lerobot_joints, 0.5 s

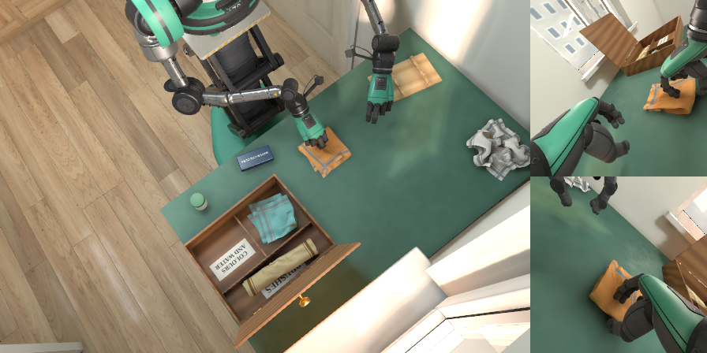R joints 21 9 -51 95 -10 -77 53, 445 25 818, 1 0 -100, 100 0 1, 36, tips 15 21 124, 23 72 125, 6 72 125, -10 40 66, -21 39 60. L joints 21 46 -27 98 71 -46 -29, 522 193 904, 19 -17 -97, -69 68 -26, 30, tips 14 -24 125, 24 -69 126, 6 -69 126, -10 -40 66, -22 -39 59. Torso joints 334. Base. Camera 951 -352 2203, -34 11 -93, 59 80 -12
{"right_j1.pos": 20.8, "right_j2.pos": 9.0, "right_j3.pos": -51.4, "right_j4.pos": 95.5, "right_j5.pos": -9.9, "right_j6.pos": -76.8, "right_j7.pos": 53.4, "right_grip.pos": 37, "right_thumb_x.pos": 14.6, "right_thumb_y.pos": 21.3, "right_thumb_z.pos": 124.1, "right_index_x.pos": 23.3, "right_index_y.pos": 71.8, "right_index_z.pos": 125.2, "right_middle_x.pos": 6.2, "right_middle_y.pos": 72.1, "right_middle_z.pos": 125.1, "right_ring_x.pos": -9.9, "right_ring_y.pos": 40.1, "right_ring_z.pos": 66.1, "right_little_x.pos": -20.9, "right_little_y.pos": 39.5, "right_little_z.pos": 59.5, "left_j1.pos": 21.1, "left_j2.pos": 46.1, "left_j3.pos": -26.8, "left_j4.pos": 97.9, "left_j5.pos": 71.1, "left_j6.pos": -45.9, "left_j7.pos": -29.2, "left_grip.pos": 31, "left_thumb_x.pos": 14.5, "left_thumb_y.pos": -24.5, "left_thumb_z.pos": 124.7, "left_index_x.pos": 23.5, "left_index_y.pos": -69.3, "left_index_z.pos": 125.7, "left_middle_x.pos": 6.5, "left_middle_y.pos": -69.0, "left_middle_z.pos": 125.6, "left_ring_x.pos": -10.0, "left_ring_y.pos": -40.0, "left_ring_z.pos": 65.8, "left_little_x.pos": -21.6, "left_little_y.pos": -38.8, "left_little_z.pos": 59.4, "t1.pos": 333.7, "forward.pos": 0.0, "left.pos": 0.0, "turn_left.pos": 0.0}

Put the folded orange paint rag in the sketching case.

{"right_j1.pos": 20.8, "right_j2.pos": 9.0, "right_j3.pos": -51.4, "right_j4.pos": 95.5, "right_j5.pos": -9.9, "right_j6.pos": -76.8, "right_j7.pos": 53.4, "right_grip.pos": 22, "right_thumb_x.pos": 15.3, "right_thumb_y.pos": 33.4, "right_thumb_z.pos": 122.3, "right_index_x.pos": 23.3, "right_index_y.pos": 65.6, "right_index_z.pos": 124.2, "right_middle_x.pos": 6.2, "right_middle_y.pos": 65.9, "right_middle_z.pos": 123.8, "right_ring_x.pos": -9.9, "right_ring_y.pos": 40.2, "right_ring_z.pos": 63.4, "right_little_x.pos": -21.0, "right_little_y.pos": 39.4, "right_little_z.pos": 57.3, "left_j1.pos": 21.1, "left_j2.pos": 46.1, "left_j3.pos": -26.8, "left_j4.pos": 97.9, "left_j5.pos": 71.1, "left_j6.pos": -45.9, "left_j7.pos": -29.2, "left_grip.pos": 31, "left_thumb_x.pos": 14.7, "left_thumb_y.pos": -24.9, "left_thumb_z.pos": 124.7, "left_index_x.pos": 23.5, "left_index_y.pos": -68.8, "left_index_z.pos": 125.6, "left_middle_x.pos": 6.5, "left_middle_y.pos": -69.1, "left_middle_z.pos": 125.6, "left_ring_x.pos": -10.1, "left_ring_y.pos": -40.1, "left_ring_z.pos": 65.5, "left_little_x.pos": -20.9, "left_little_y.pos": -39.0, "left_little_z.pos": 59.3, "t1.pos": 333.7, "forward.pos": 0.1, "left.pos": 0.0, "turn_left.pos": 0.0}
